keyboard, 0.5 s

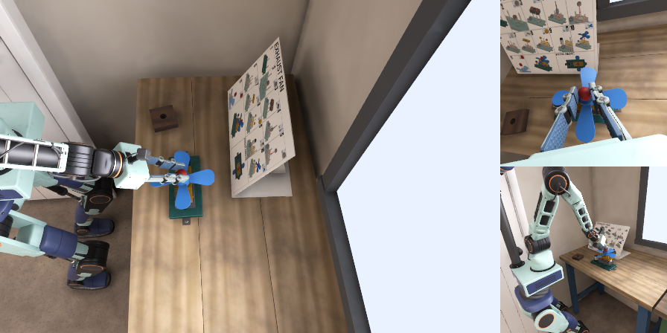R -122 895 456, 69 67 27, 36 0 -93, 26. Base. Camera 1058, 7 88 47, 100 -8 0

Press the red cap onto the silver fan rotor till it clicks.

> z13
